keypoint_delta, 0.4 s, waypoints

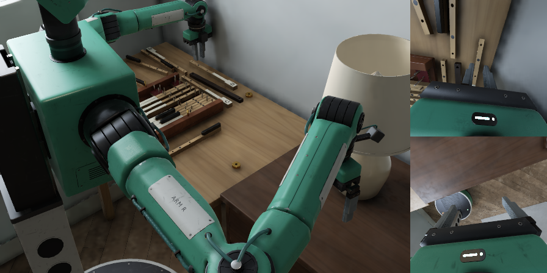R 217 765 762, 0 100 0, 49 0 -87, 110. L -78 983 1807, 0 100 0, 78 0 63, 22. Base. Camera 1824, -3 61 79, 100 5 0

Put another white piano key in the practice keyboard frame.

R500500500500500500500500500 L499542498500501500500501500 B500500500
